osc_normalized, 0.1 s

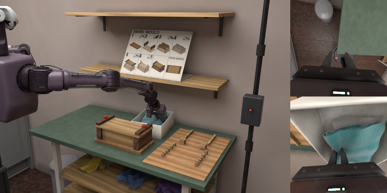R 737 -457 936, 53 -2 -84, -12 99 -10, 11. L 445 301 1069, 1 -14 -99, 0 -99 14, 39. Base. Camera -702 -1145 1588, 84 46 -30, 48 -88 0

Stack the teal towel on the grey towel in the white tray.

[-0.002, 0.003, 0.011, 0.004, -0.004, -0.002, 0.89, 0.000, 0.000, 0.000, 0.000, 0.000, 0.000, 0.28, 0.000, 0.000, 0.000]
